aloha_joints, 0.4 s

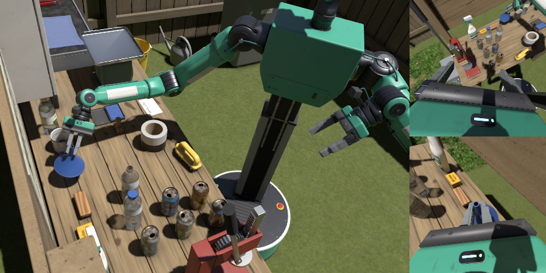R joints 5 38 36 70 70 -62 109, 560 -735 176, 81 10 -57, 27 -94 22, 16. L joints 70 38 -41 123 -98 83 -8, 526 68 563, 35 -65 -67, -93 -21 -29, 110. Torso joints 885. Camera 1306 -132 1259, -68 -11 -72, -29 95 14
[1.226, 0.657, -0.715, 2.141, -1.708, 1.447, -0.138, 1.00, 0.087, 0.672, 0.625, 1.224, 1.229, -1.081, 1.902, 0.15, 0.885]

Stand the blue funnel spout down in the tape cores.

[1.226, 0.657, -0.716, 2.141, -1.710, 1.446, -0.139, 1.00, -0.046, 0.688, 0.682, 1.444, 1.294, -1.151, 1.727, 0.09, 0.885]
